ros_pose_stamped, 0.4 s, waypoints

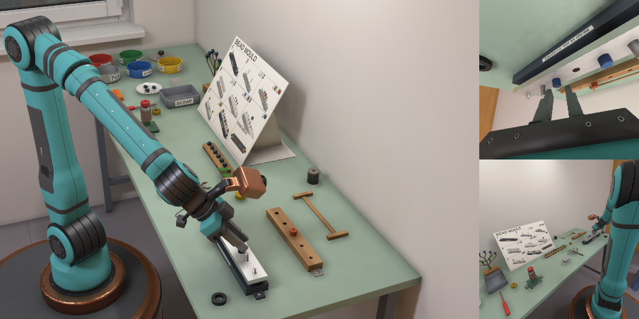R 460 -408 76, 65 -21 -73, 31 95 0, 24. Camera 130 -1571 1050, 23 82 -52, 97 -26 1
pose: {position: {x: 0.4598, y: -0.4079, z: 0.0756}, orientation: {x: 0.145, y: 0.919, z: -0.056, w: 0.363}}
gripper: {position: 0.0241}

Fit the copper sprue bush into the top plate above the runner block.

pose: {position: {x: 0.5721, y: -0.3593, z: 0.1059}, orientation: {x: 0.367, y: 0.851, z: -0.149, w: 0.344}}
gripper: {position: 0.0381}
